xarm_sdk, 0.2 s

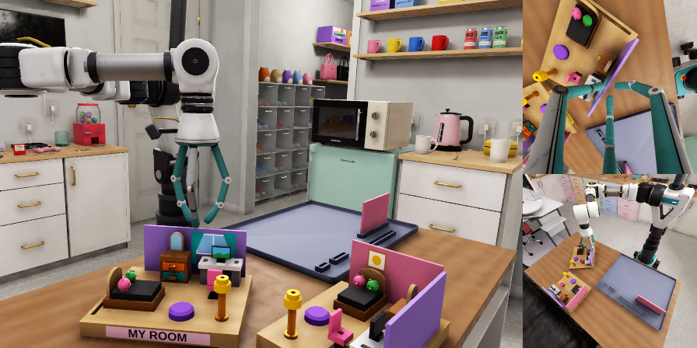R 557 -365 136, 2 0 -100, -61 79 -2, 22, tips 0 -18 199, 15 9 199, -15 9 199. Base. Camera 1124 -841 374, -64 74 -20, 75 66 3
arm.set_servo_cartesian([556.6, -365.2, 135.5, -179.1, 0.8, -142.5])
arm.set_gripper_position(108)
arm.move_thumb(0.0, -17.7, 199.4)
arm.move_index(14.7, 8.7, 199.1)
arm.move_middle(-15.5, 9.0, 199.1)
base.move(0.0, 0.0, 0.0)

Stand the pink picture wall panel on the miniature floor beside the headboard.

arm.set_servo_cartesian([565.2, -320.2, 155.7, -179.0, 0.7, -137.2])
arm.set_gripper_position(107)
arm.move_thumb(0.0, -17.3, 199.0)
arm.move_index(14.5, 8.9, 199.2)
arm.move_middle(-15.1, 9.0, 199.1)
base.move(0.0, -0.2, 0.0)
